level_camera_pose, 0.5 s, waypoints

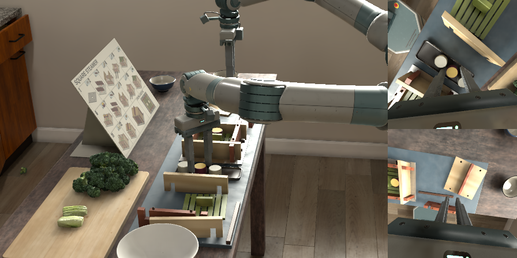R 87 812 2105, 0 100 0, 20 0 98, 20. L -29 934 1674, 0 100 -1, -83 0 -55, 49. Base. Camera 976, -2 44 90, 100 5 0
R522703776500600500520500598020 L493734669500600499417500445049 B500500500

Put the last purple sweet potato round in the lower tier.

L493735669500600499417500445033
